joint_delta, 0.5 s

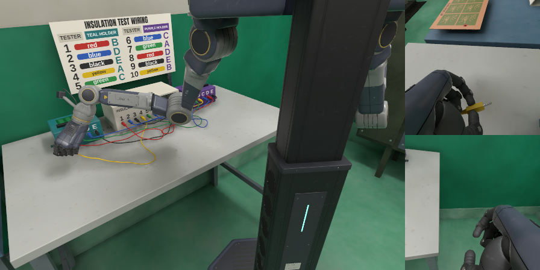R joints 67 29 -32 99 55 -97 -12, 443 -338 155, -4 40 -91, 100 9 0, 12, tips 17 28 106, 17 66 108, 6 43 74, -10 40 66, -21 39 59. L joints 46 37 46 74 -45 -70 78, 162 735 55, 29 31 -90, 90 -40 15, 1, tips 18 -35 106, 20 -56 108, 6 -45 63, -9 -41 57, -21 -41 52. Torso joints 662. Base. Camera -598 273 532, 87 -3 -50, -6 -100 -3

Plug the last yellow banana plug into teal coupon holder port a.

R500500500499500501500501i500500500m500500499r500500500l500500500 L600564487416723508124499t503479486i503519486m500500499r499497498l500499499 B500500500
